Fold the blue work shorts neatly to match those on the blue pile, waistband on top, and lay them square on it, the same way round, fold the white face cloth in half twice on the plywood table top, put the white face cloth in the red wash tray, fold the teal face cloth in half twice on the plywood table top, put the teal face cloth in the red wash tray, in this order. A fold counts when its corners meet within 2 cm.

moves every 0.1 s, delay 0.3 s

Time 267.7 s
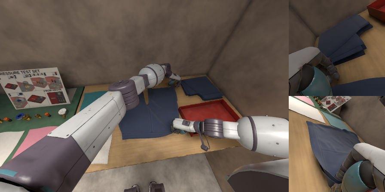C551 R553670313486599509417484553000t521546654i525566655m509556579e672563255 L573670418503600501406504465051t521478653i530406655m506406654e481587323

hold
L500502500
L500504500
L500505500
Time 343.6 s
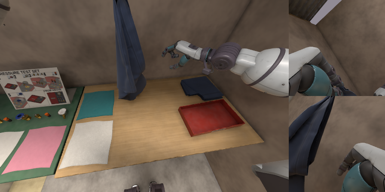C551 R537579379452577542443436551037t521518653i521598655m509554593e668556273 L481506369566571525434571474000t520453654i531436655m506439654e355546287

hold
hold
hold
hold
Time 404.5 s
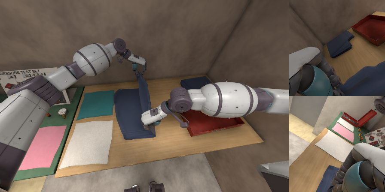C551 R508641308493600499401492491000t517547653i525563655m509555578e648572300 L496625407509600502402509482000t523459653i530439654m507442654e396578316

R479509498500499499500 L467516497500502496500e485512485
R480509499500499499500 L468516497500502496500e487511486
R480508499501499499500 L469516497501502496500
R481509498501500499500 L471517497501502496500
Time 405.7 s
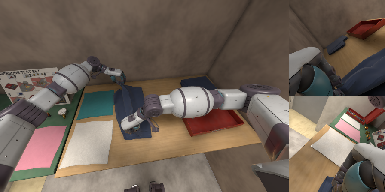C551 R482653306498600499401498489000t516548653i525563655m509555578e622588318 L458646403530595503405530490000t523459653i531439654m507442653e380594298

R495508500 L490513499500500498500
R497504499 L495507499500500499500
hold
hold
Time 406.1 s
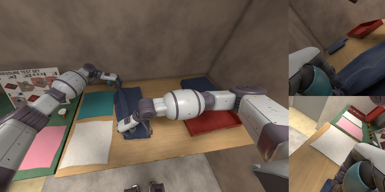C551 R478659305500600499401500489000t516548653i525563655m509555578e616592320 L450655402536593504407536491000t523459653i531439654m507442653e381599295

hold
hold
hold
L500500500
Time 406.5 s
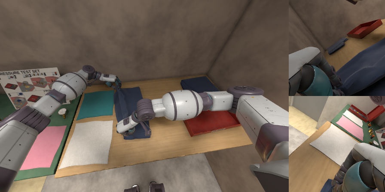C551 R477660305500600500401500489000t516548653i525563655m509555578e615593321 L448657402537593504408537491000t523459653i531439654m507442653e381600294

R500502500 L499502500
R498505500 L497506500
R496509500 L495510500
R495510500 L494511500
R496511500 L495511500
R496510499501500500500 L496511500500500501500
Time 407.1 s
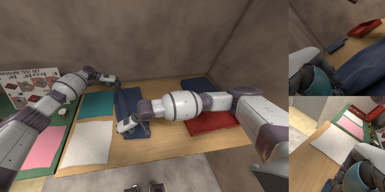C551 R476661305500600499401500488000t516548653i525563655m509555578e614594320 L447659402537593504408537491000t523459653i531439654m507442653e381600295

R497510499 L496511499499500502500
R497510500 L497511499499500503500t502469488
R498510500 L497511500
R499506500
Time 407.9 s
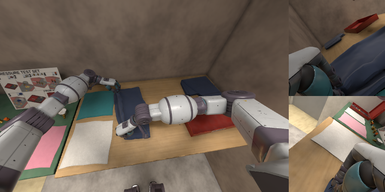C551 R474669304500600500401500489000t516548653i525563655m509555578e611599319 L445667402535594503407535491000t523459653i531439654m507442653e384602295

Rt508528489i505473487m500500501 Lt501472489i497517492m499505496
Rt507513495i502490495m500499506 Lt500488495i498500498m498490500
Rt505494500i498513501m500501509 Lt498509499i499479501m499478501
Rt505485501i498517500m500499512 Lt498519501i497470501m500472503
Rt506483501i497520500m499499509 Lt499524502i498475500m500481501
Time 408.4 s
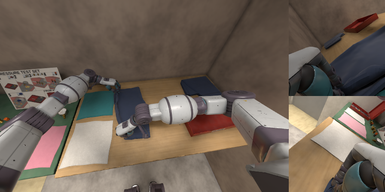C551 R474669305500600500401500489000t516548653i525563655m509555578e611599319 L444667402534594503406534491000t523459653i533439654m507442653e384602295

Rt501488501i498513500 Lt500513501i498484499m500485500
Rt500496500i499505500m500500502 Li499494500
Rt499500500 Lt500501500
Ri500499500
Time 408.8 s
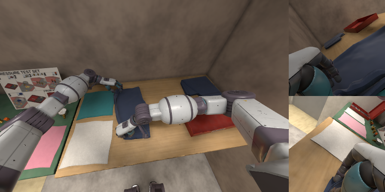C551 R474669305500600500401500489011t522536653i524579655m509554591e611599319 L444667402534594503406534491039t521473653i531413655m506415655e384602295

Rt500501500
hold
hold
Lt499501500
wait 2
R499500500
L499500500500500502500
R498500500 L498500500500500503500
R498500500 L498499500500500504500
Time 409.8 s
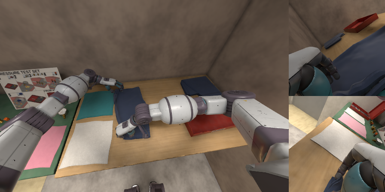C551 R474669305500600500401500489016t521533653i523584655m509554593e611599319 L445667402534594503406534491050t521478653i530407655m506407655e384602295

R497500500 L497500499499500505500t500500499
R496500500 L495500499499500505500t501500500e496491502
R496500500 L494500500499500505500e495491502
R495500499 L493499500500500505500e495492501
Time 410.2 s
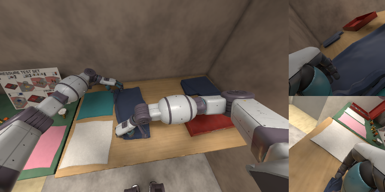C551 R473669304500600500401500489016t521533653i523584655m509554593e611599320 L444667402530595503405530491050t521478653i530407655m506407655e383601295

R495500499 L494501498500501505500
R495499500 L493498499500501506500
R495500500 L492500499499500506500
R495500500 L492500499499500505500
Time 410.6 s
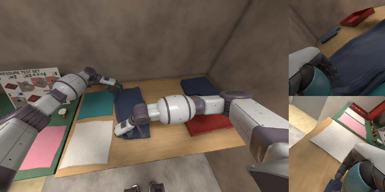C551 R471669304500600500401500489016t521533653i523584655m509554593e609600320 L441668402523597502403523490050t522478653i530407655m506407655e381598296

R495500500 L491499499499500505500
R494500500 L490500499500500505500
R493500499 L489500499500500504500
R493499499 L488500498499500503500
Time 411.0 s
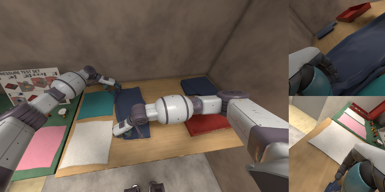C551 R469669304500600500401500489016t521533653i523584655m509554593e607600321 L437667401515599501402515491050t522478653i530407655m506407655e380596296

R493499499 L487499498499500503500
R493499500 L486499498500500503500
R492500500 L486499498500500503500
R493500499 L486499497
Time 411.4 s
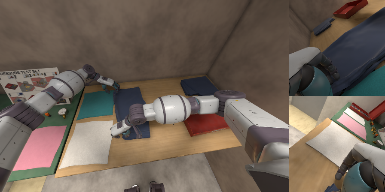C551 R466669304500600500401500489016t521533653i523584655m509554593e604601322 L433667401509600501401509491050t522478653i530407655m506407655e378594296

R494499499 L489499498500500502500
R496499500 L492500499
hold
L499500500
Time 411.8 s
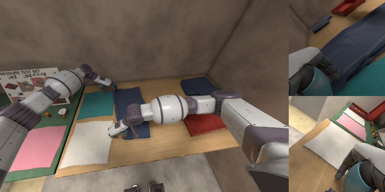C551 R463669304500600500401500489016t521532653i523584655m509554593e601602323 L427667400505600501401505491050t522478653i530407655m506407655e376592294

hold
hold
hold
hold
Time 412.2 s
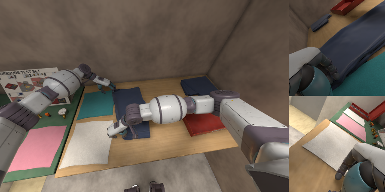C551 R462668304500600500401500489016t521532653i523584655m509554593e600602323 L424667399504600501401504491050t522478653i530407655m506407655e375592294

R499495500 L498495498t500502500i500498500m500498500
R499489500e499493505 L497489497t500505500i500494500m500494500e492492497
R499483500e499489507 L495482496500499500500t500509500i500491500m500491500
R499479500 L494479495t500511500i500490500m500490500
R499479500 L496479493499499500500t500512500i500490500m500489500
R500481501 L498480492499499500500t500511500i500489500m500489500
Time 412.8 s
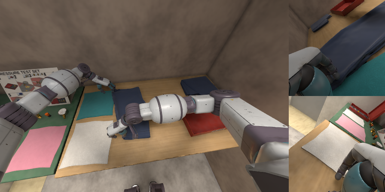C551 R462666304500600500401500489016t521532653i523584655m509554593e600601324 L424665399504600501401504491055t522479653i530404655m506404655e373590293

R502485502500500501500 L500483492t500511500i500489500m500489500
R505487502500501502500 L501484492t500509500i500491500m500491500
R508488502499501502500 L502485492
R511488503499500502500 L503484492500500500500
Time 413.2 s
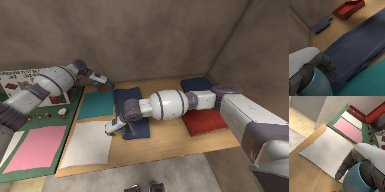C551 R462658304500600500401500489016t521532653i523584655m509554593e600597326 L422656396504600500401504489082t522493653i530391655m506391655e368587290

R514489504500500502500 L503486492i500499499
R516490505500501502500 L503486492
R519491504 L505487491e492492494
R522491505499500502500 L505487491
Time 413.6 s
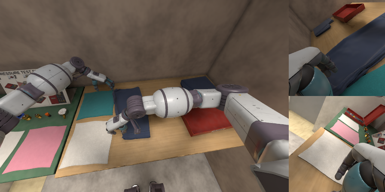C551 R465652305497600500401497489016t521532653i523584655m509554593e605594325 L423649393503600500401503489099t521502653i530382655m506382655e365584287

R525492506499500502500 L505488491
R527493506500501502500 L507490490
R530493506500501502500e533483485 L508491490
R532494507 L509491490
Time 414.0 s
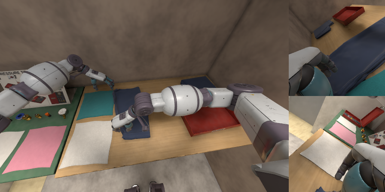C551 R473648307494600500401494490016t521533653i523584655m509554593e615590322 L424644389503600501401503489100t521502653i530382654m506382655e361581284

R535494508499500502500 L510492490
R537495508 L511493490
R540496508499501502500 L513495490
R541497509499501502500 L514495490500500500500
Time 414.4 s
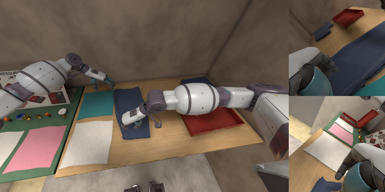C551 R485645310491600500401491491016t521533653i523584655m509554593e629584315 L428639385503600500401503489100t521502653i530382654m506382655e359580282

R540498509 L513496490
R537499508499500501500e527481473 L513498491
R529500506499500501500e521484478 L511500493
R521500505500500501500 L508500495
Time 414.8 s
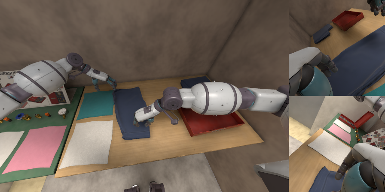C551 R502643314488599499401488492016t521533653i523584655m509554593e645576303 L433637380503600500401503489100t521502653i530382654m506382655e357580280

R511500503
R504500501
hold
L500500500
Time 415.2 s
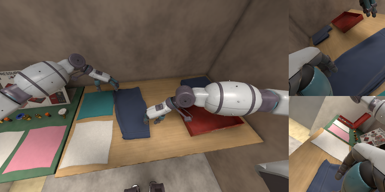C551 R515643317486599499401486492016t521533653i523584655m509554593e654570293 L438636377503600500401503489100t521502653i530381654m506382655e357580279

hold
Rt500495501i500507502m499500505
Rt500481503i500517502m498505525
Rt500466501i503534500m497531550
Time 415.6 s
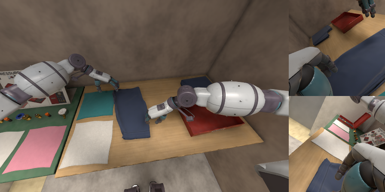C551 R516643317486599499401486492016t521533653i523584655m509554593e655569292 L438636377503600500401503489100t521502653i530381654m506382655e357580279

Rt500463498i506536498m498558552
Rt500472496i504523498m499568533
Ri504513498
Rm500523501
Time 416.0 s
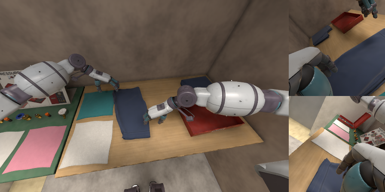C551 R516643317486599499401486492062t521507656i524610657m507570634e655569292 L438636377503600500401503489100t521502653i530381654m506382655e357580279

Rm500507499
R500500501500501500500t500501501i501496501m500498500 L500500500500499500500t500498500i500503500m500501500
R499501504500503500500t500505501i500492501m500493499 L501501500500497500500t500495500i500507500m500505500
R498501508500506500500t500508501i500489501m500490500 L502503499500494500500m500508500
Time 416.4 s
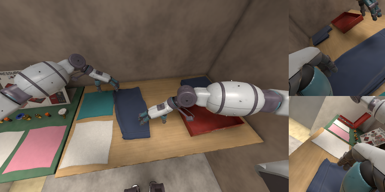C551 R516643317486599499401486492119t521487652i529629653m506629655e655569292 L438636377503600500401503489100t521502653i530381654m506382655e357580279

R496500514499510499500t500511501i500489500m500489500 L503505497500490500500t500495500i500507500m500505500
R495500519500513499500t500511500i500490500m500489500 L503506497500487500500t500496500m500505500e492497489
R494500522500515499500i500495500m500489500 L504508496500484500500t500496500
R494501524500517498500i500495500m500495500 L505509496500483500500t500494500i500505500
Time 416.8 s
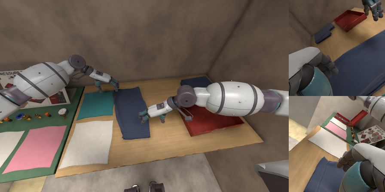C551 R515643319486599499401486498108t521492653i530619655m506621654e655569292 L439637377503600500402503482089t522497653i530388654m506388655e356580278

R494502524500518498500t500502498i500496500m500496500 L505510495500482500500t500499500i500501500
R493502524500518499500t500503500i500497500 L504509496501482500500t500499500i500499500
R493502524501517499500t500502500m500499500 L505508496501482500500
R493501524501517498500t500507501i500496500m500498500 L505508496501482500500
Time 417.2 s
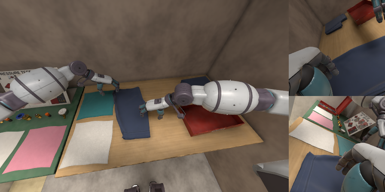C551 R513643329489599501403489521088t521502653i530610655m506610654e653572295 L441641375503600500409503460079t522492653i530394654m506391655e353580274

R493502523501518498500t500502500i500499500m499500500 L505509495501482500500
R493502524501518499500t500503500i500499500m500499500e488513510 L505510495500483500500
R493502523501518499500i500502500m500501500 L505509496500483500500e498503495
R493503523500518498500 L505509496501482500500
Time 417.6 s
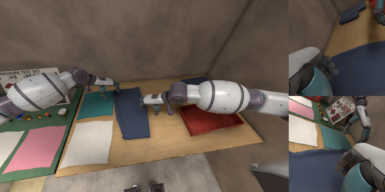C551 R510644339491600503411491545080t521507653i530606655m506608654e649577298 L442644374502600502423503437080t522492653i530392654m506391655e351580269

R493504522500518498500 L505508496501482500500
R493505522500518499500t500499500 L505510495500482500500
R493506521501517499500 L505508496500482500500
R493508521500517499500 L506509496500482501500
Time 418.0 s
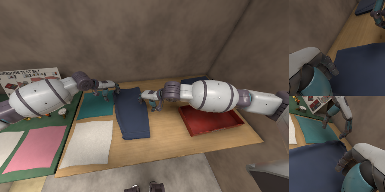C551 R507645349494600503426493567079t521508653i530608655m506608654e643582302 L445648371502600502442503419080t522492653i530392654m506391655e350582266

R493510521500518499500 L506510495501482501500
R493512521500518498500 L505509496501482501500
R492513521500517498500 L505510495500482501500
R492514520500517499500e475516511 L506509496500483500500
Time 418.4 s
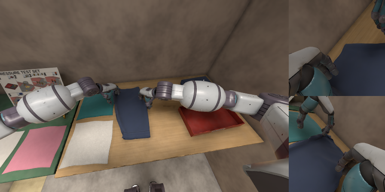C551 R504648358496600503446495584080t521508653i530608655m506608654e635590306 L447652370501600502465503406080t522492653i530392654m506391655e352587265

R493515518500516499500e476515510 L505509496500484500500e510514505
R494513516501514499500e477514508 L504508496500485501500
R495510512501511499500e481511506 L503506497500488501500
R497507508500508499500 L503504498500492501500
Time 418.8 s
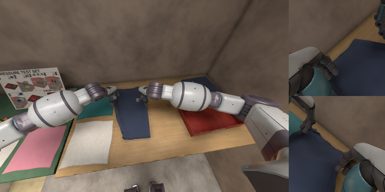C551 R501654366498600503469497595080t521508653i530608655m506609654e625597311 L449655368501600503491503400080t522492653i530392654m506391655e356595265

R498504504500505499500
L501501499500499501500
hold
hold
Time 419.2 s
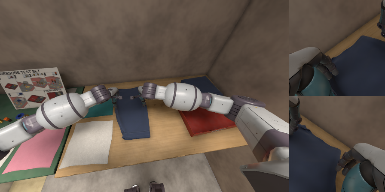C551 R500658371499600503483497599080t521508653i530608655m506609654e617602313 L451657367500600503506503400080t522492653i530392654m506391655e359599267

R493518500501499500500 L501518500
R488532500 L503534500500499500500
R490528499 L503529499
R496508501
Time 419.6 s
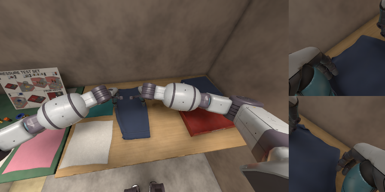C551 R499658372499600503484497599080t521508653i530608655m506609654e616603314 L450658367500600504507504400080t522492653i530392654m506391655e359600267

L500499500
hold
hold
hold
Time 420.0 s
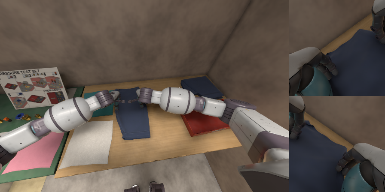C551 R496666371500600504483496599080t521508653i530608655m506609654e613607312 L451666367500600504507504400080t522492653i530392654m506391655e362604266

R500502501 L499502501
R500504500 L499504501
R500505500 L500505500
R500506500e500499501 L500505500
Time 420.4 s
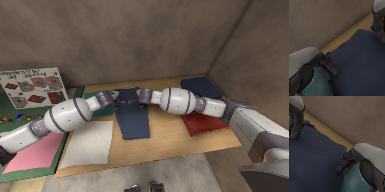C551 R496667371500600504483496599080t521508653i530608655m506609654e613607312 L451667367500600504507504400080t522492653i530392654m506391655e362604266

R500506500 L500506500
R500506500 L500506500
R500507500 L500506500
R500506500 L500506501500499500500
